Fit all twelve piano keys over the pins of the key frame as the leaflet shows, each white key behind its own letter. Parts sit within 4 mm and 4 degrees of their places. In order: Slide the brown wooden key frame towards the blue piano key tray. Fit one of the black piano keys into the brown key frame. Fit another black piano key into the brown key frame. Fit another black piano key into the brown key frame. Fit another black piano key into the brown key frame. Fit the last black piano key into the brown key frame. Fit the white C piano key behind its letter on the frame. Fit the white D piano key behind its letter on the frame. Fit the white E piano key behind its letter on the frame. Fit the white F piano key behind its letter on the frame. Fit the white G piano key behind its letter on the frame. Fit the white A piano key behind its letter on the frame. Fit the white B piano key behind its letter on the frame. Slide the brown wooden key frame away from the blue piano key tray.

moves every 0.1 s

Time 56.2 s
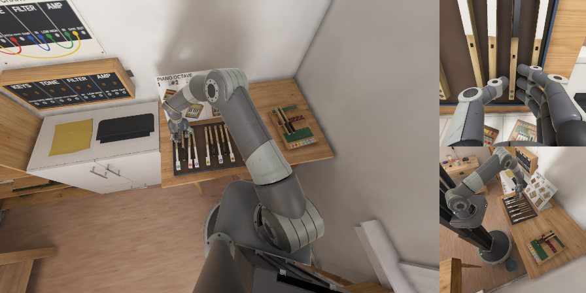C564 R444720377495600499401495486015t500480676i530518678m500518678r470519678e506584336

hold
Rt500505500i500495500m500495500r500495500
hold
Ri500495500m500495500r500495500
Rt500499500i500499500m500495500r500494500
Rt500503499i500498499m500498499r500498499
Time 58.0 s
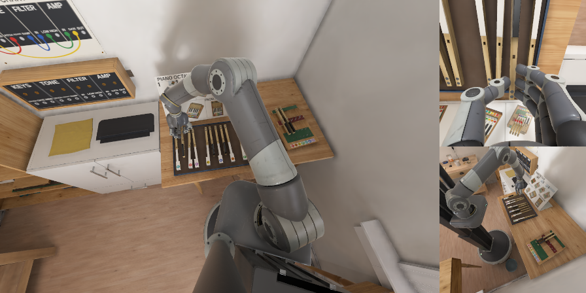C564 R447706378495600500401495485007t500484676i530514678m500514678r470514678e510575334

R537469509
R552484513500499500500
R562495516
R566500517500499500500
R566500517500498500500
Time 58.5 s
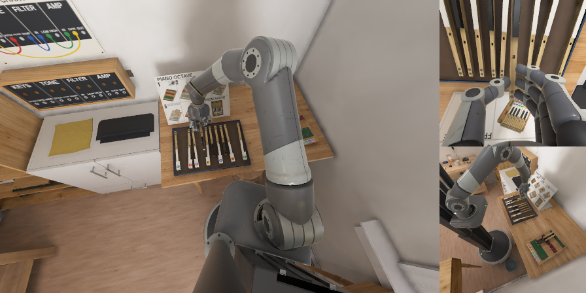C564 R477700385494600501402495483007t500484676i530514678m500514678r470514678e530563334

R566500517
R567500517500499500500
R567499517500499500500
R567499517500498500500
R567500517
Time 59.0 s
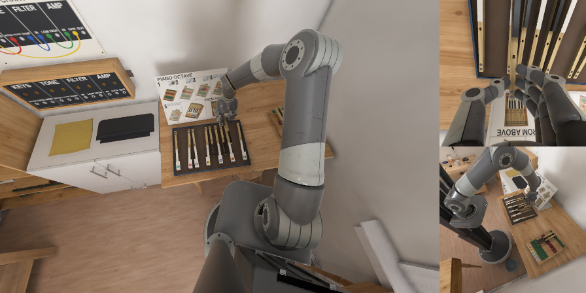C564 R514699394494600501402494480007t500484676i530514678m500514678r470514678e553561334

R567501517500499500500
R566500517500499500500
R566499517501499500500
R566499517501499500500
R566500516500499500500
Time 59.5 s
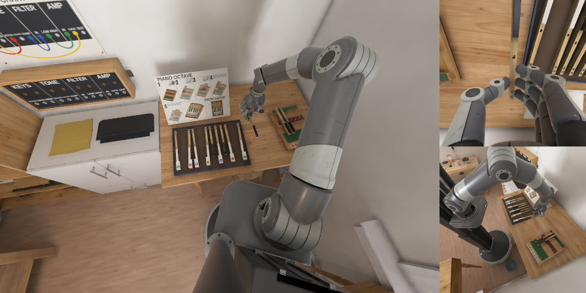C564 R551699403493600501403494478007t500484676i530514678m500514678r470514678e574564332

R566500517500499500500
R567500518501498500500
R566500517
R566500516501499500500
R566500517501499500500
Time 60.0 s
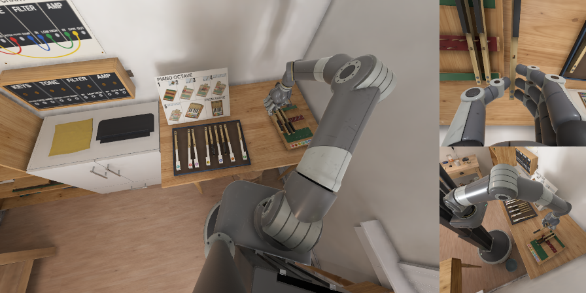C564 R588699412492600502404493475007t500484676i530514678m500514678r470514678e591573329

R566500517501499500500
R561500516
R553501514501499500500
R537504510
R522507506
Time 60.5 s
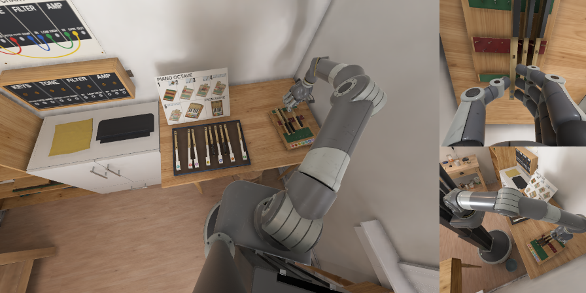C564 R615701419491600503404492473007t500484676i530513678m500514678r470514678e599589330

R509508503
R502507501500500499500
hold
hold
hold
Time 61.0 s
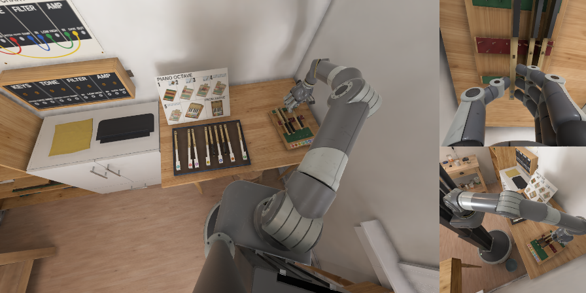C564 R617703420492600502404493473007t500484676i530513678m500514678r470514678e600592331

hold
hold
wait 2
R500500499500500501500
R500501498
R500504498500500502500
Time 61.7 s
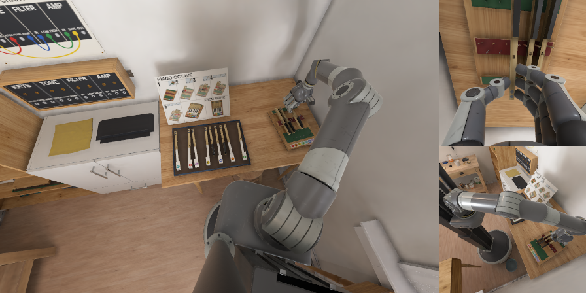C564 R616703419491600503404492473007t500484676i530513678m500514678r470514678e600592331

R500505499
R500507499
R500508499
R500508499501500501500
R500506500503500501500
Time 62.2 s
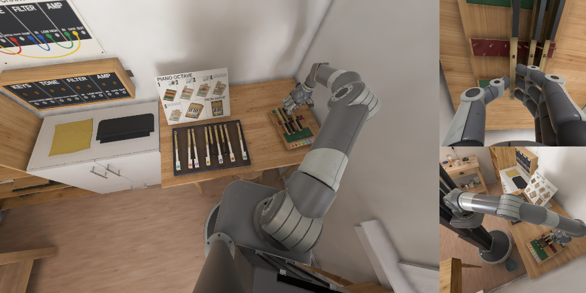C564 R617707419489599504404490473007t500484676i530513678m500514678r470514678e601595331

R501504499503500501500
R501501499502500500500
R500500500501500500500
hold
hold
hold
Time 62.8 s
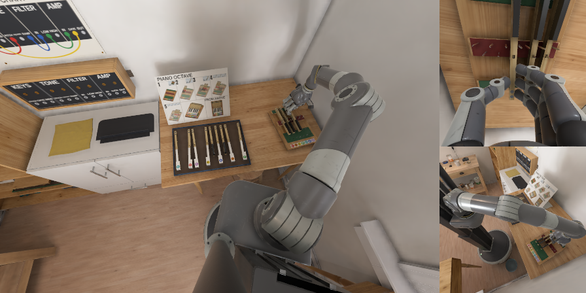C564 R617708419488599506404490472007t500484676i530513678m500514678r470514678e603594329

hold
R500501500
R501503500
R501504499
R500505499
R500505500t500508497i500494498m500495498r500495498
